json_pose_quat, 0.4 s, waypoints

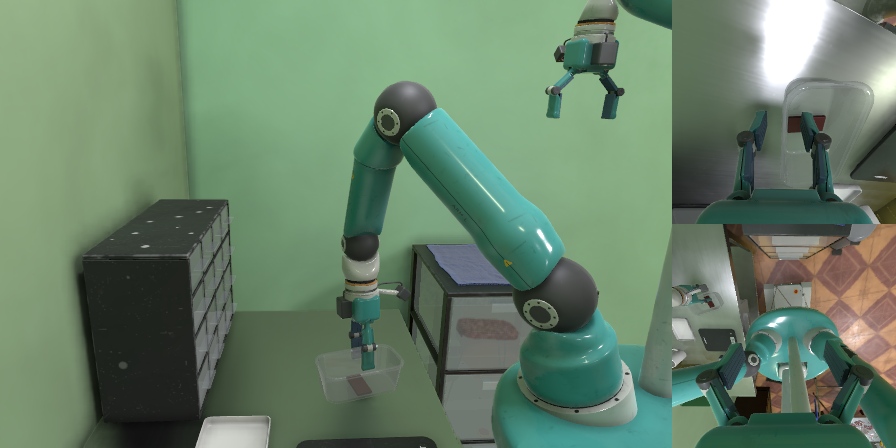R 302 35 508, 0 0 -100, 0 -100 0, 96. L 303 422 39, -11 -3 -99, -97 -22 12, 44. Camera -508 580 540, 96 -12 -26, -12 -99 2
{"right": {"position": [0.302, 0.035, 0.508], "rotation": [0.000, -1.000, 0.000, 0.000], "gripper": 0.096}, "left": {"position": [0.303, 0.422, 0.039], "rotation": [0.048, 0.780, -0.623, -0.033], "gripper": 0.044}}

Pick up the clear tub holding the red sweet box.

{"left": {"rotation": [0.048, 0.777, -0.627, -0.034], "gripper": 0.000}}
